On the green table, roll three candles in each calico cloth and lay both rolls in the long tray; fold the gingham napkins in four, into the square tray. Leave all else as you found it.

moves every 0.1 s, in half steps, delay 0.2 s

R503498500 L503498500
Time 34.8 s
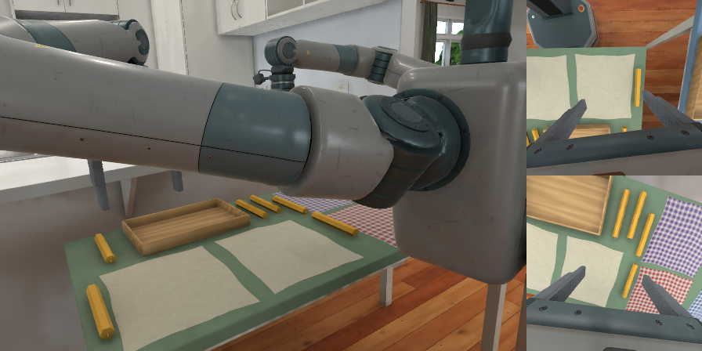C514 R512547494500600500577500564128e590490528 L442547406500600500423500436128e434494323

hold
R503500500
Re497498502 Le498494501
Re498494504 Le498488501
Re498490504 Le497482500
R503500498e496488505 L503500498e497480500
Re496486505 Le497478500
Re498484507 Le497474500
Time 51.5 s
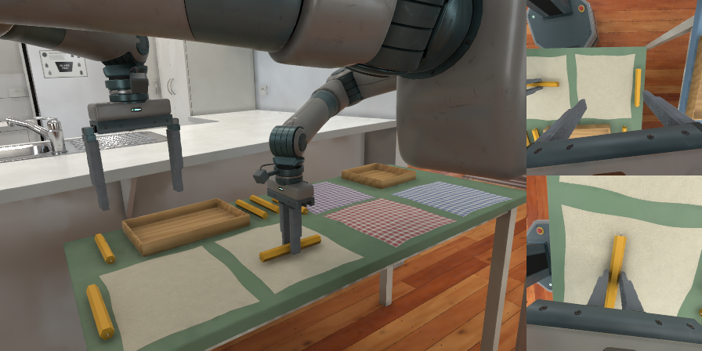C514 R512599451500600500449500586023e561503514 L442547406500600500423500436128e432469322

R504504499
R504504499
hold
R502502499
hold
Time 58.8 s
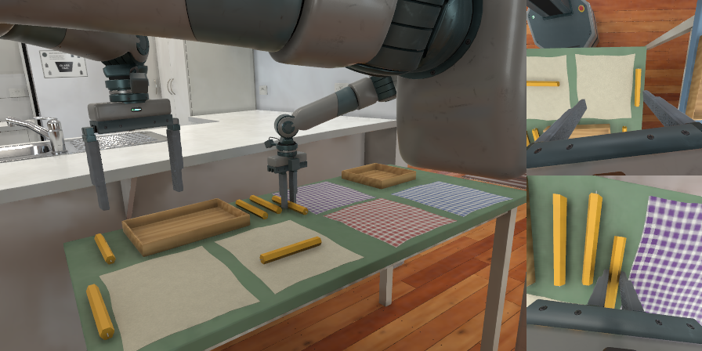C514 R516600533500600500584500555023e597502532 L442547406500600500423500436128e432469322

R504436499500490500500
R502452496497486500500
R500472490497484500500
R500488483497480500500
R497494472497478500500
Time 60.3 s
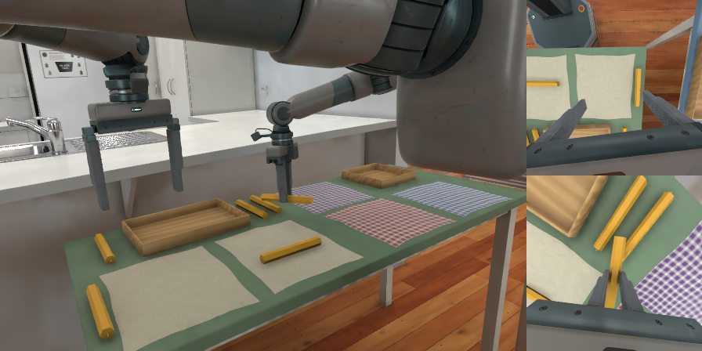C514 R512588512504600494544504590023e590498531 L442547406500600500423500436128e432469322

R487496410491454502500e460504483
R487498410488454501500e458506481
R487498410488454501500e456514478
R489498411488454501500e455514476
R490498413490456503500
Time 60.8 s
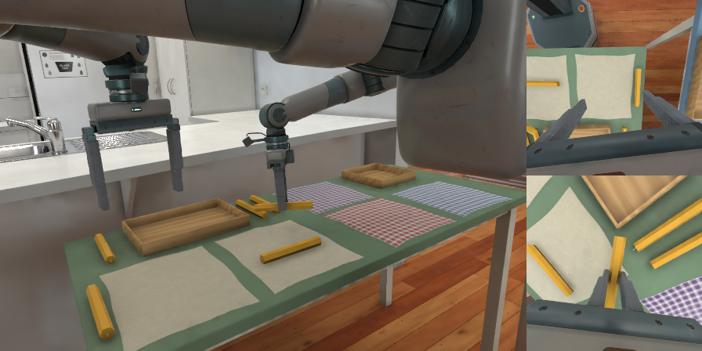C514 R509588493506599489512510599023e582498528 L442547406500600500423500436128e432469322

R492498416490458503500
R492498419490460503500
R494498425490462503500
R495498429490464503500
R497498435491466502500
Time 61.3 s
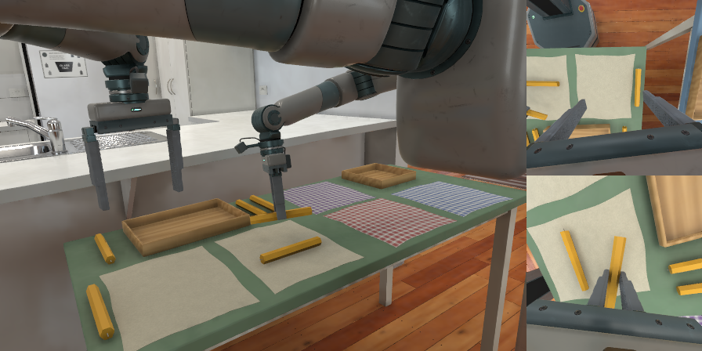C514 R507588476509598484481518597023e574501523 L442547406500600500423500436128e432469322

R500498443492470503500
R501498452492474503500
R503498460494480502500
R504498469494484502500
R508506477496488501500
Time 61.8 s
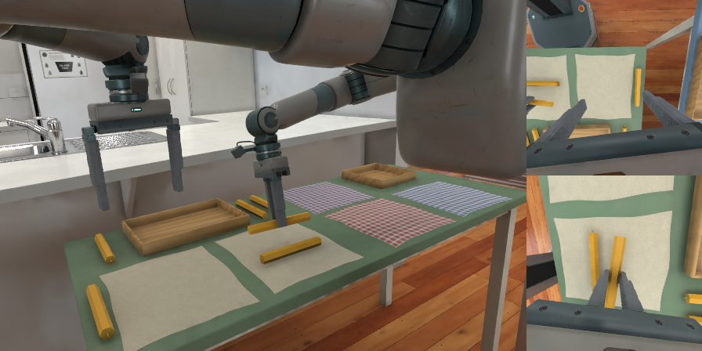C514 R506588464511597480460523589023e569503520 L442547406500600500423500436128e432469322

R508516481496490501500
R509532486496490501500e494516492
R507540490e496524491
R507540492498494501500e496524491
R505534494
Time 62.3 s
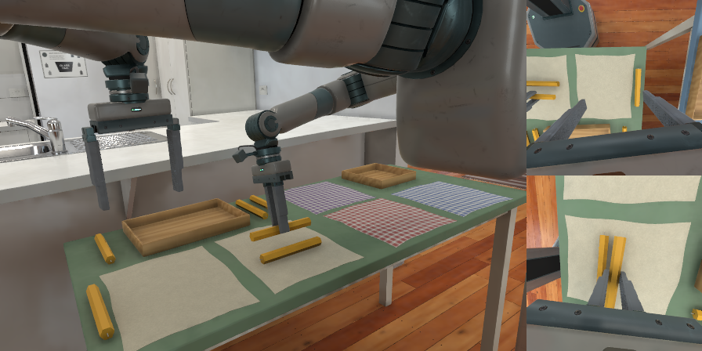C514 R507592459513597478452525584023e568506518 L442547406500600500423500436128e432469322

R505520496
R504510499
hold
hold
hold
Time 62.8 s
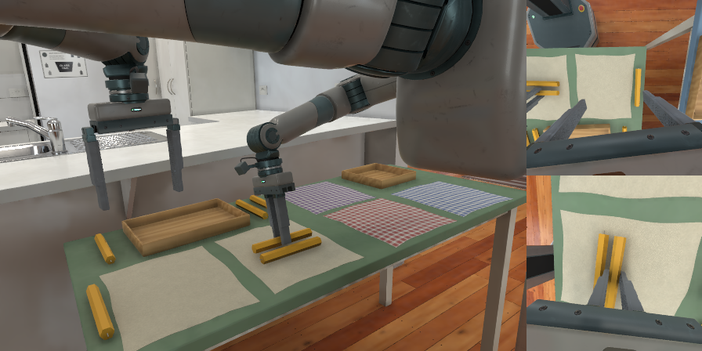C514 R507597458513597478450525583023e568509517 L442547406500600500423500436128e432469322

hold
R502500499
hold
R503502498500498500500
R503504498
hold
R503504498
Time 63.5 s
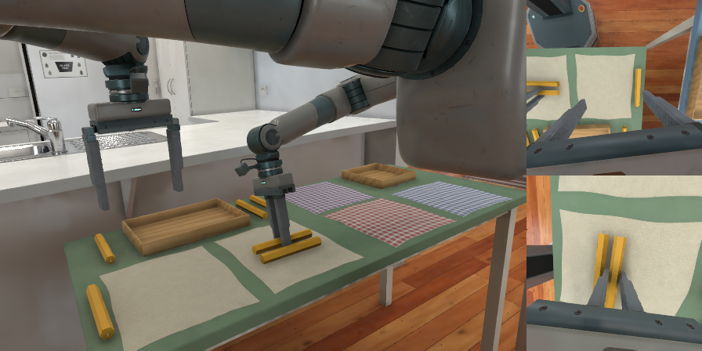C514 R507598458513597478450526583023e568510517 L442547406500600500423500436128e432470322

hold
R504504499497500500500
R503502500
hold
R503498500500500500500
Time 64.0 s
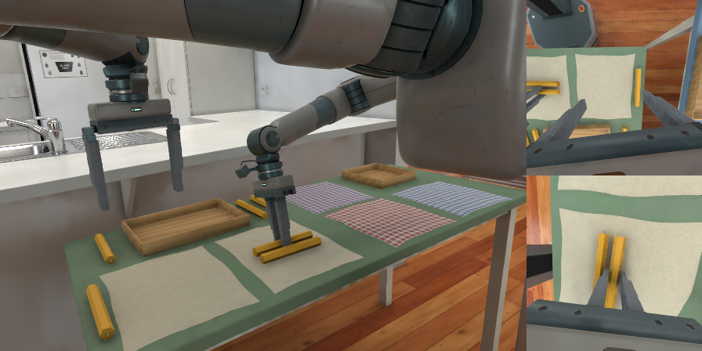C514 R508599458513597478450526582023e568510517 L442547406500600500423500436128e432470322

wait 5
R502498499500500500510
R502498499500500500504
hold
R503500500
R501492502501500502500
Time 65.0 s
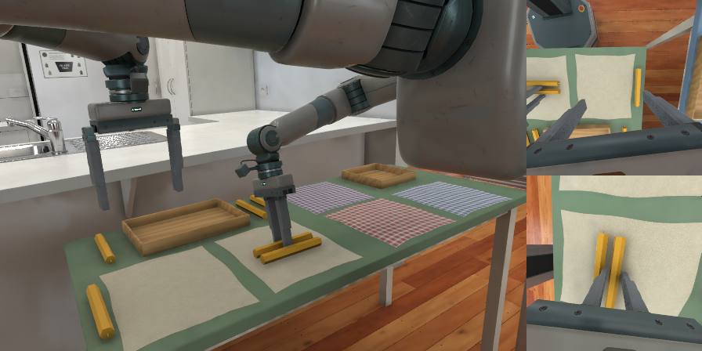C514 R508599458514596478450526582027e568510517 L442547406500600500423500436128e432469322

R501482504
R498470507
R497460510500500500503
R494454512502504499500
R492450516503508500503
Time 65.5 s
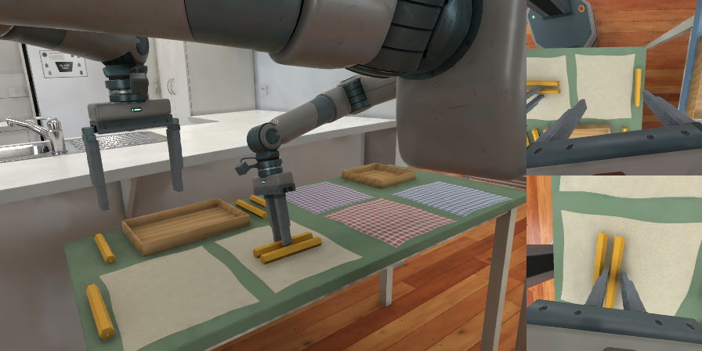C514 R507596459513597478450526583029e568508518 L442547406500600500423500436128e432470322

R489450518506512501500
R488456524507516500500
R487468530509518498500
R486482538509522498500
R485490546509526498500
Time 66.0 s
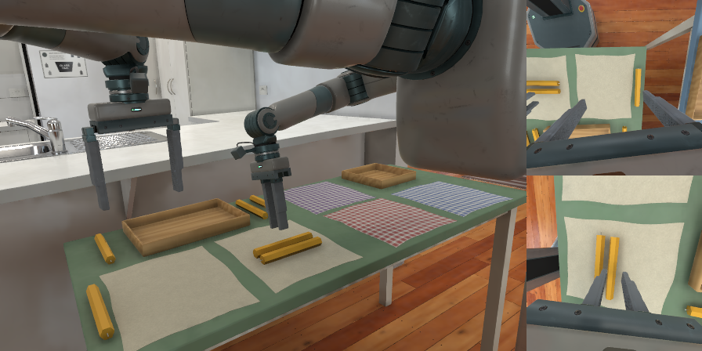C514 R505587463512597480456523587033e568502519 L442547406500600500423500436128e432469322

R486492555509530498503
R485492564509534498500e510482510
R487492572509538498500
R487494580510542497500
R488494584510544497500
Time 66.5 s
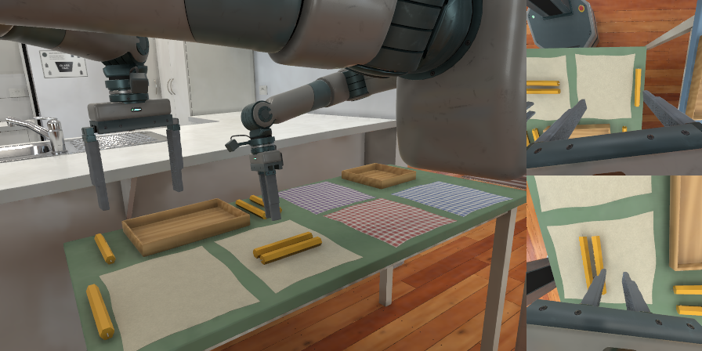C514 R501585473510598484475518595036e570499521 L442547406500600500423500436128e432470322

R489494588512546499500
R489494593512548499500
R490496597510548500500
R490496597509550498503e510490507
R491496599509550498500
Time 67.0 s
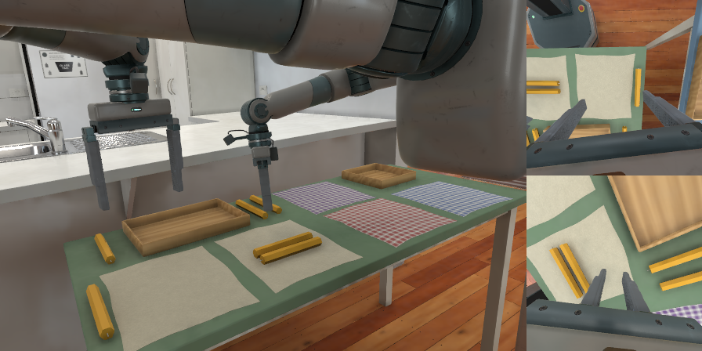C514 R498584491507599489507511599036e573497524 L442547406500600500423500436128e432470322

R493496598510550500500
R493496595510550500500
R495496594508548501500
R494496589508546501500
R496498585508544501500
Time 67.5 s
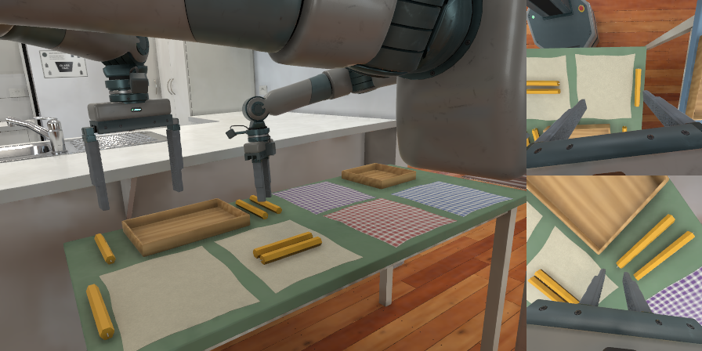C514 R496584511505600492541505591039e576495525 L442547406500600500423500436128e432469322

R497498577508542501500
R498496571507540502500
R499496563506536501500e498498497
R502498556504532502500e496496498
R503498545504528502500
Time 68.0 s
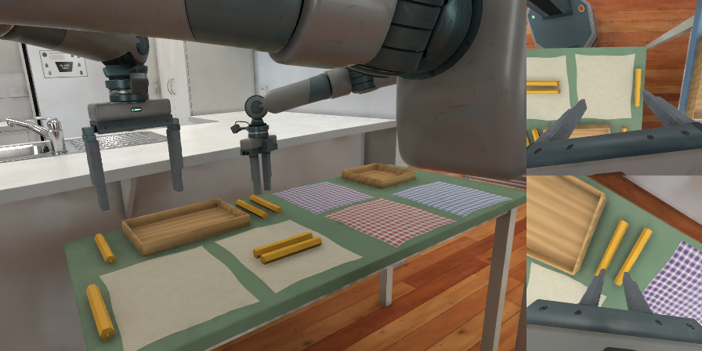C514 R495583528502600496567501574039e577496526 L442547406500600500423500436128e432470322

R504500535504524502500
R505510526504520502500
R506524518504516502500
R506544515504514502500
R506558511504512502500
